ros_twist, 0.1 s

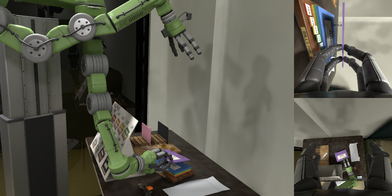R 465 404 563, 23 50 -83, 87 -48 -5, 126, tips 18 -74 147, 18 74 147, -18 74 147, -18 -74 147. L 428 351 92, 17 98 -14, 3 13 99, 0, tips 18 6 146, 18 -7 146, -18 -7 146, -18 6 146. Base. Camera 1063 -484 578, -66 72 -20, 73 68 2

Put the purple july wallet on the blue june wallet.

right_twist: {linear: {x: 0.000, y: 0.000, z: 0.000}, angular: {x: 0.00, y: 0.00, z: 0.00}}
right_gripper: {position: 0.126}
right_thumb: {thumb_x: 0.000, thumb_y: 0.000, thumb_z: 0.000}
right_index: {index_x: 0.000, index_y: 0.000, index_z: 0.000}
right_middle: {middle_x: 0.000, middle_y: 0.000, middle_z: 0.000}
right_ring: {ring_x: 0.000, ring_y: 0.000, ring_z: 0.000}
left_twist: {linear: {x: -0.001, y: 0.025, z: -0.022}, angular: {x: 0.00, y: 0.00, z: 0.00}}
left_gripper: {position: 0.000}
left_thumb: {thumb_x: 0.000, thumb_y: 0.000, thumb_z: 0.000}
left_index: {index_x: 0.000, index_y: 0.000, index_z: 0.000}
left_middle: {middle_x: 0.000, middle_y: 0.000, middle_z: 0.000}
left_ring: {ring_x: 0.000, ring_y: 0.000, ring_z: 0.000}
cmd_vel: {linear: {x: 0.000, y: 0.000}, angular: {z: 0.00}}
